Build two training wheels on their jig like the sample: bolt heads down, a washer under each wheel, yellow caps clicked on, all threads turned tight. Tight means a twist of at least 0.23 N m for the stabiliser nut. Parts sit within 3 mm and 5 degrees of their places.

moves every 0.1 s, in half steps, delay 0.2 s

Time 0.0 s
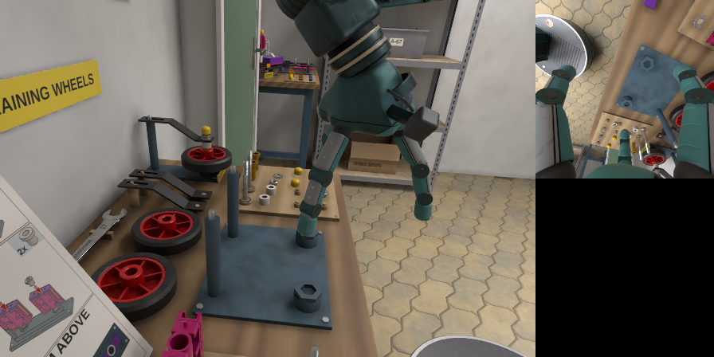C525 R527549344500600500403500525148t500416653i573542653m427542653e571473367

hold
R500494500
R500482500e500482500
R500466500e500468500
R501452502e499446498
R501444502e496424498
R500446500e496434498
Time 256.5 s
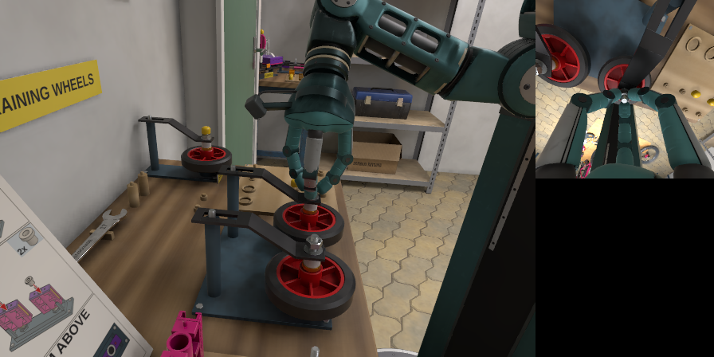C525 R519556366500600500532500595013t500485652i513507652m487507653e586514365

R502502499501624502500
R498500501501618502500t500503499
R496494501500560503500
R497488500500472503500
R500488500501408502500t500503498m501499499
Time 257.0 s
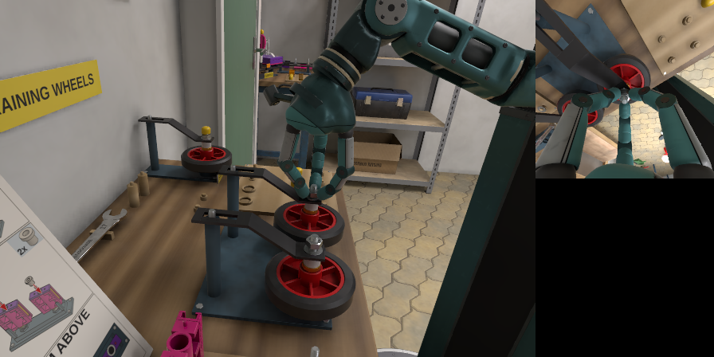C525 R520556366501600500596499529015t500484653i514508653m487508653e600513362

R500492500500384500500
R498500501500378500500t500499500
R497508503500376500500
R498512501498420501500
R498510501499514498500
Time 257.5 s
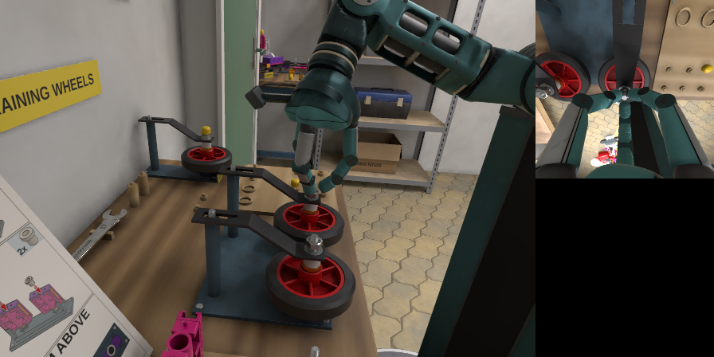C525 R520555366500600501547499588011t500486652i513507652m488507652e591514363

R501506502499590498500
R503504500500622500500
R502504499501624502500t500501500
R502502499501620502500m500500501
R497500500501590502500t500502500
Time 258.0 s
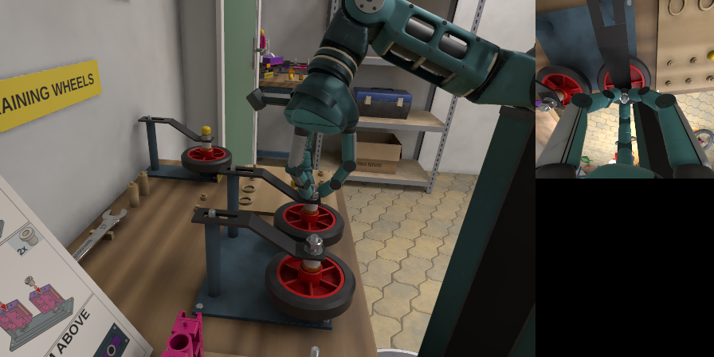C525 R520556366501600500577500564013t500484653i513508653m487507652e594514362

R497492500501510502500t500502499
R500488500500432500500t500503499
R501490502500390500500
R498496501498378501500t500501500m500500499
R496504501498376501500t500499500
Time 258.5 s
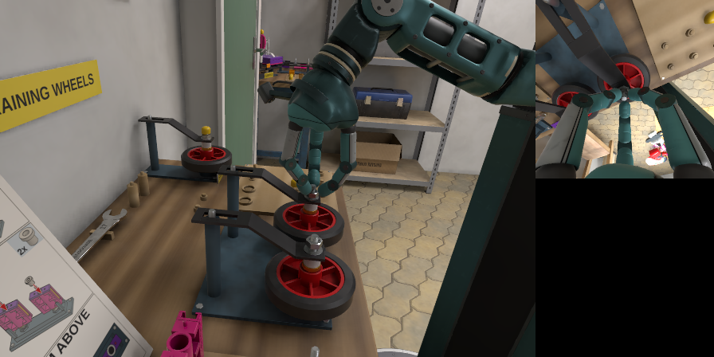C525 R520555366501600500585499552012t500486652i513507652m487507653e598514362

R496510501498392501500t500499500
R498512501500474500500
R500508500500564500500
R503504500502614499500
R504502499500626500500m501499500
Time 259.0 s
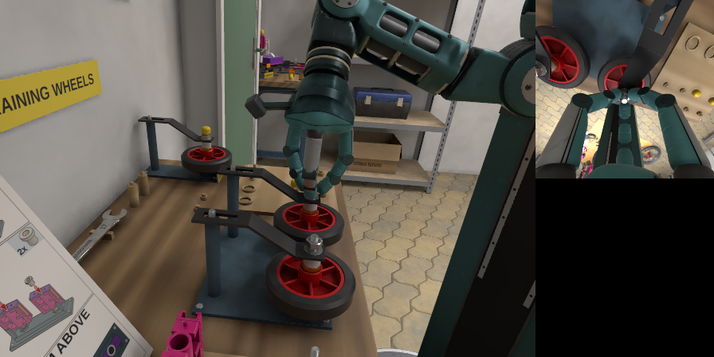C525 R519556366500600500528500596013t500485652i513507652m487508652e586514365

R502502499500624500500
R498502501501612502500
R497496500500542503500t500502500m502499500
R497488500500458503500
R498488501501402502500t500502499
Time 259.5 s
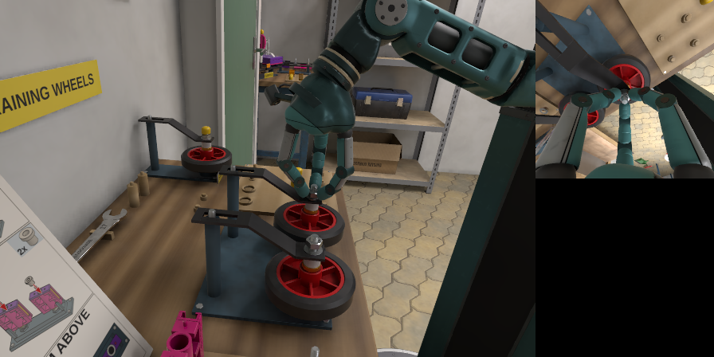C525 R520556366502600500596498527014t500484653i513508653m486508653e600513362

R498492501501382502500
R498496501498406501500m499500500
R497498500498454501500
Rt500499500
hold
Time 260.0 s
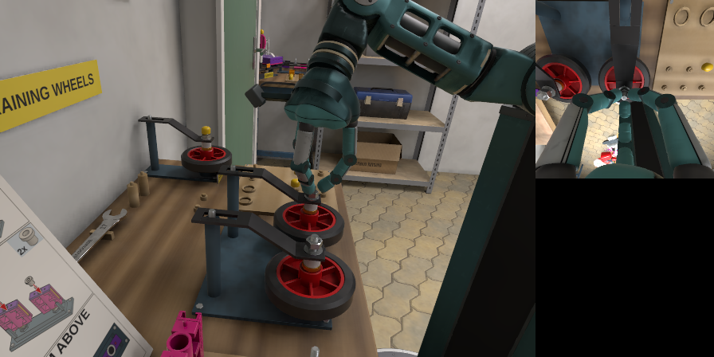C525 R520554366500600500559500581011t500486652i513507652m488507653e592514363

R501500502500500500500
R501504502500470500500
R498512501502422499500
R497514500500450500500
R497510500499534498500
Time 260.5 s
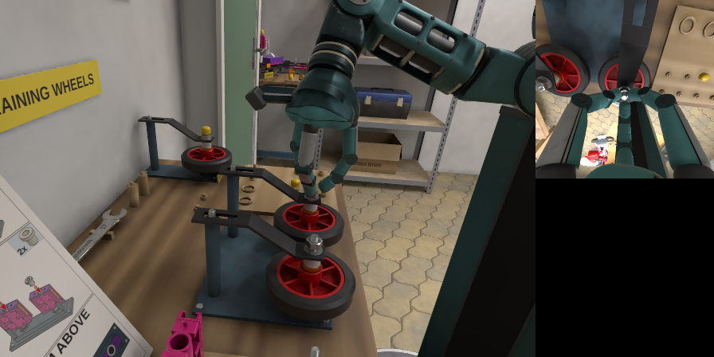C525 R520555366500600500542500591012t500485652i513507652m487507653e590514364

R503506500499602498500
R504504499500624500500t500501500
R504502499501624502500m502499499
R502500499501620502500t500502500
R497496500500576503500
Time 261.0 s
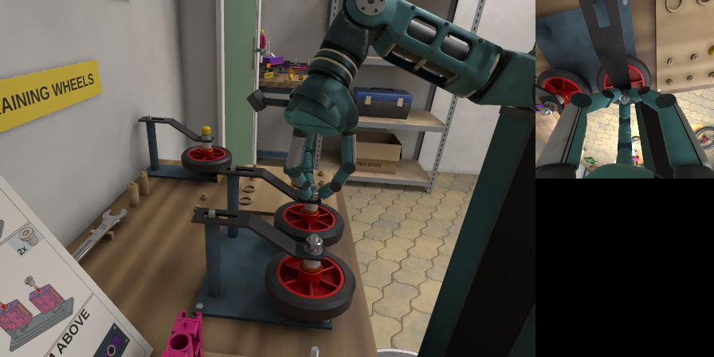C525 R520557366501600500580499560015t500484653i513508653m486508653e594514362

R497488500500490503500t500503500m502499499
R500486500500418500500t500503499
R498490501500386500500t500503499
R498498501500378500500t500500499
R497506500498376501500m499500500
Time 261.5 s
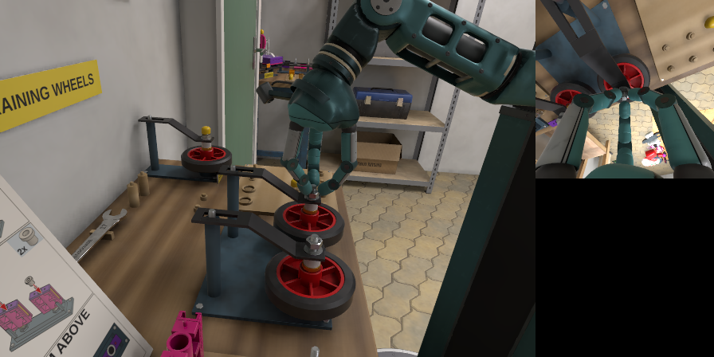C525 R520555366501600500583499556012t500486653i513507652m488507652e598514362

R497512500498404501500t500499500
R498512501500494500500
R501508502500578497500
R503504500500618500500
R503502500500624500500
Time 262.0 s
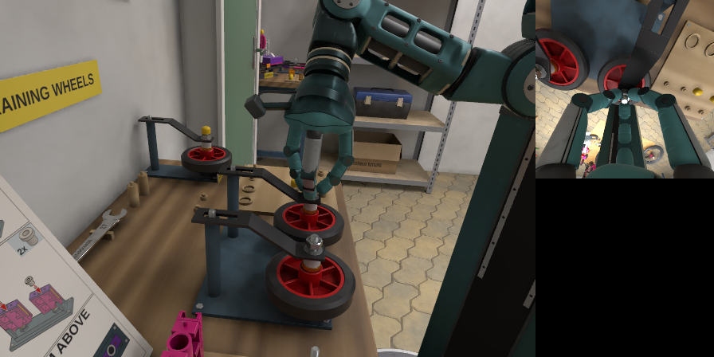C525 R519556366500600500539500592013t500485652i513507652m487508652e587514364

R502502499500622500500
R497500500501604502500
R497494500500526503500t500502500m501499501
R500488500500444503500
R501488502501396502500
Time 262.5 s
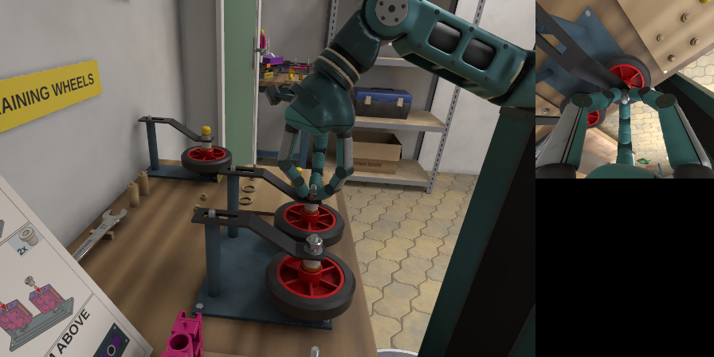C525 R520556366501600500598499521014t500484653i513508653m486508652e600513362

R498494501501380502500m501500499
R496504501500376500500t500500499
R496512501498382501500
R498512501497456500500
R500508500499550498500
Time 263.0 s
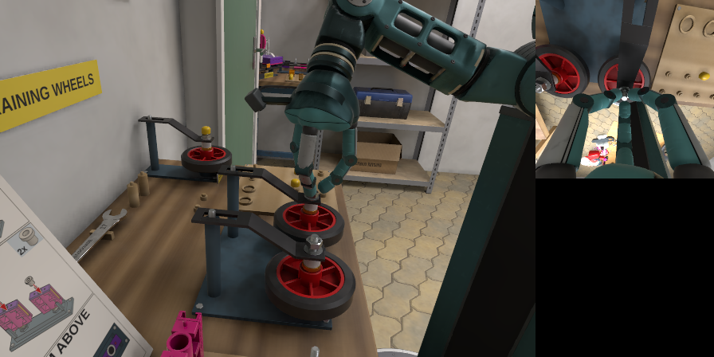C525 R520555366500600501539499592011t500486652i513507652m488507652e590514363

R503506500502610499500t500499501
R504504499502626499500
R503504500500624500500
R498502501501618502500t500501500
R497496500501560502500m500500501
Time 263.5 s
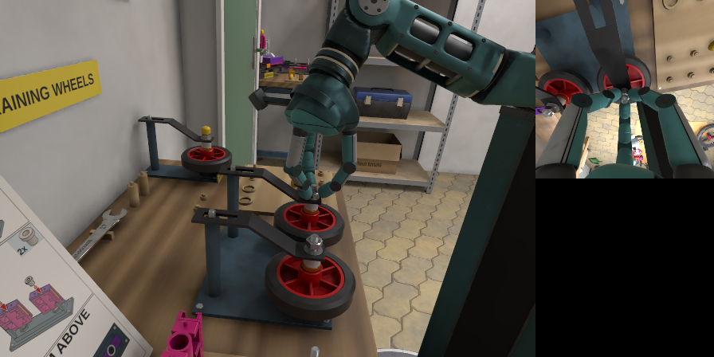C525 R520556366501600500575499566013t500484653i513508653m487507652e595514362

R497490500500472503500
R500488500500410503500t500503499
R498492501500384503500
R498500501501378502500t500501499m500500499
R497508503500376500500
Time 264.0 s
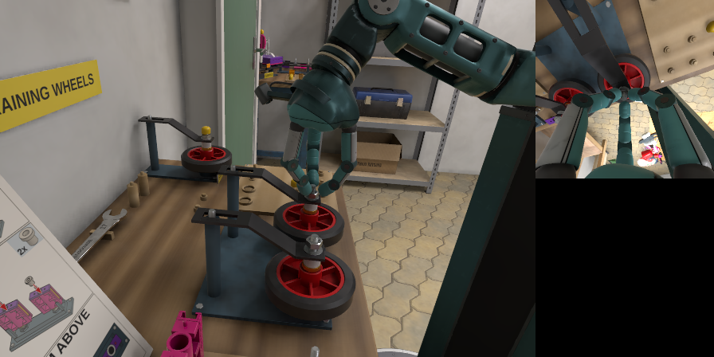C525 R520555366500600500581500559012t500486653i513507652m487507653e597514362

R497512500500420500500t500499500
R497510500499512498500
R503506500499590498500
R504504499500622500500
R503502500501624502500t500501500m501499500
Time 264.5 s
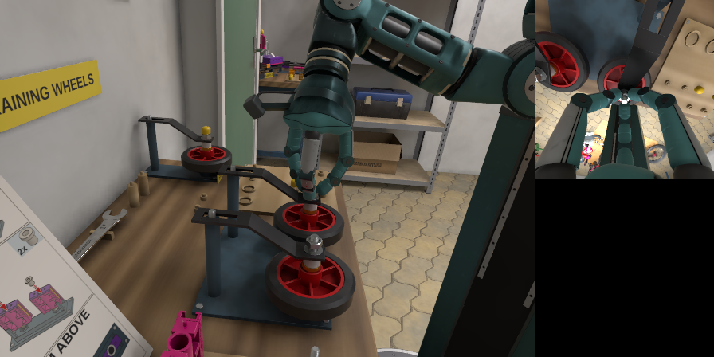C525 R519556366500600500534500594013t500485652i513507652m487508652e587514364

R500502500501620502500
R498498501501590502500t500502500
R500492500501508502500m502499500
R500488500500432500500t500503499
R498490501500390500500
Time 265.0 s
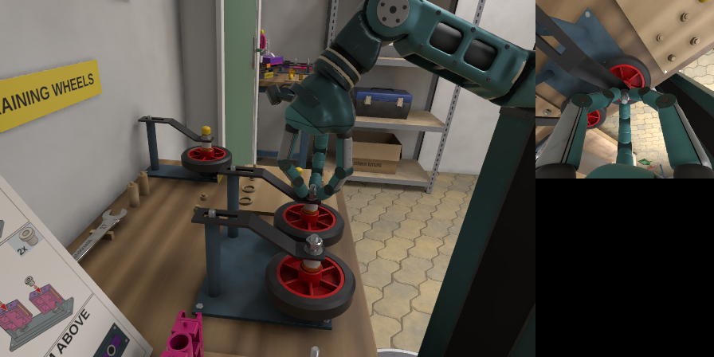C525 R520556366501600500597499522015t500484653i513508653m486508653e600513362

R498496501498378501500t500502499m499500500
R497504500498376501500t500500499
R497510500498392501500
R498512501500474500500t500499500
R500508500500566500500
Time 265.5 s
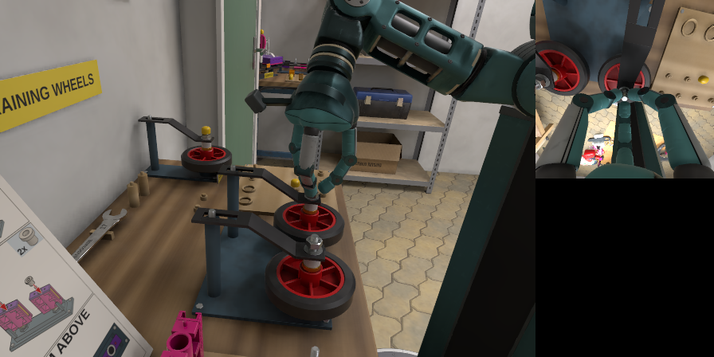C525 R520555366500600500536500593012t500486652i513507652m487507653e589514364

R503504500502616499500
R503504500500624500500t500500501
R501504502500622500500m501499500
R500502500501612502500m501499499
R497496500500544503500t500503499
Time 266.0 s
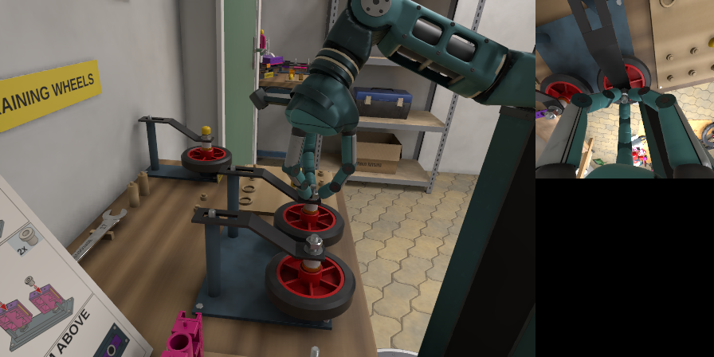C525 R520556366501600500584499554014t500484653i513508653m486508653e596514362

R500488500500458503500m502499499
R500486503501432502500
R498492501501460502500t500503499
Rt500501500m500500501
Rt500499500m499500500
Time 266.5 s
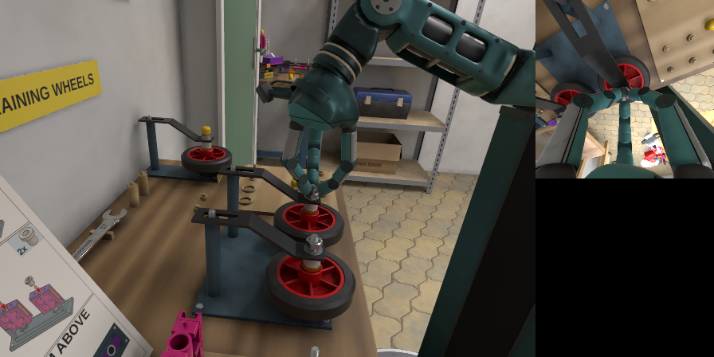C525 R520555366500600500586500551012t500486653i513507652m488507652e598514362

Rt500499500
R499488496500500500500
R499472490500498500500
R498470483500488500500
R496482474500474500500
R495492470500464500500
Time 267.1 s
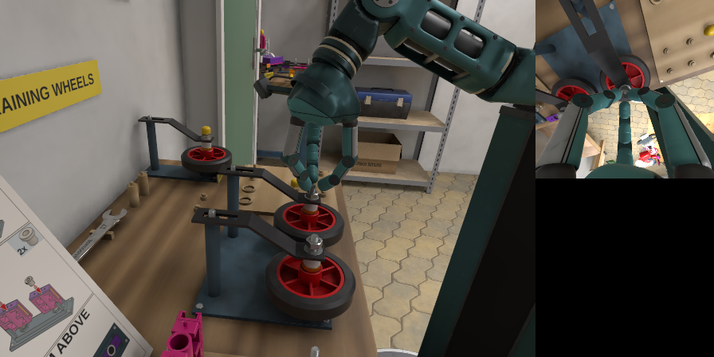C525 R520552365500600500585500553012t500486652i513507652m488507652e597514362

R495496467500460500500
R495496467499460498500
R495496467499462498500
R496498469500462500500
R496498469500462500500
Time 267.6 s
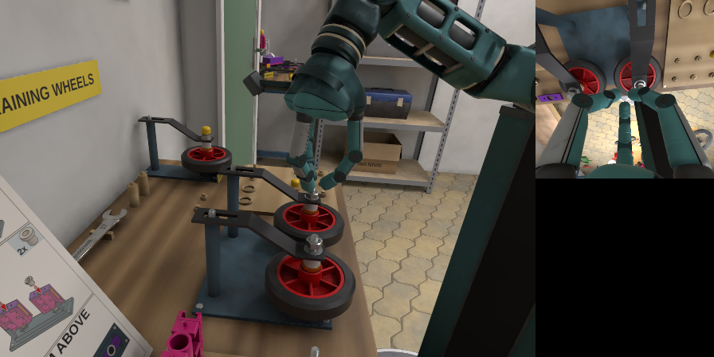C525 R519549358500600501565500576012t500486652i513507652m487507652e592514363

R496498469499462498500
R496496469499462498500
R496498469498460501500
R495498467498460501500
R495498467500462500500
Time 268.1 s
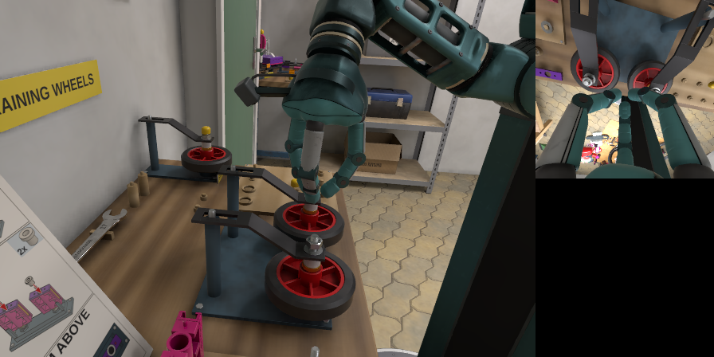C525 R518548350500600501536499593012t500486652i513507652m487507652e586514364

R495498467499462498500
R496500469499462498500
R496500469500462500500
R496500469500462500500
R495500467500464500500
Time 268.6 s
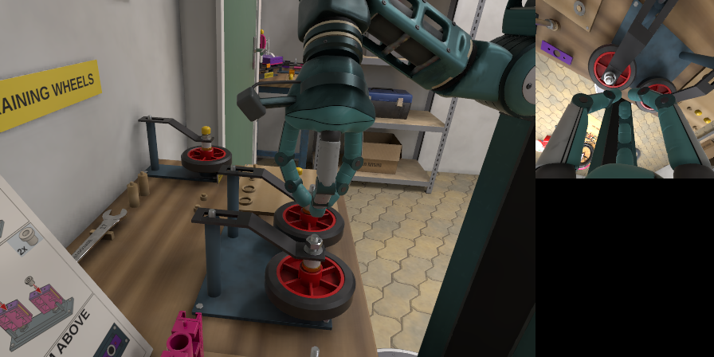C525 R517548342500600500505500600012t500486652i513507652m487507652e579513363

R498510473499468498500
R498520483499474498500
R499520493500484500500
hold
R500502500500498500500
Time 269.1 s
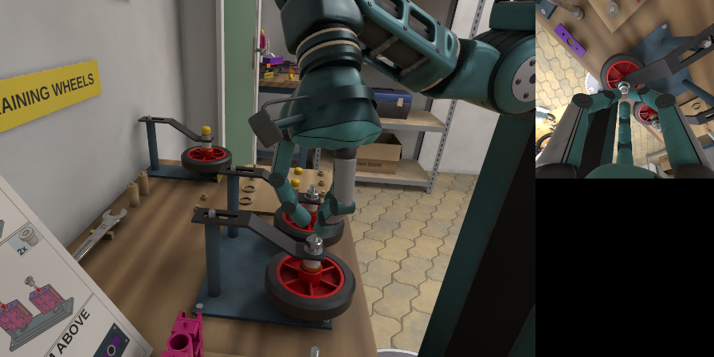C525 R516550334500600500471500596012t500486652i513507652m487507652e573512361

hold
hold
hold
R500510503
R500520503500510500500
R501522502500550500500
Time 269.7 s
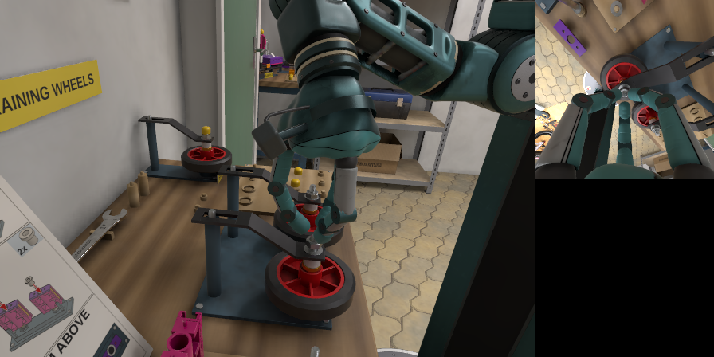C525 R516552334500600500468500595012t500486652i513507652m487507652e573512360

R501514502500594500500
R503508500501620502500
R503504500501624502500
R502502499500622503500
R499500498500610503500
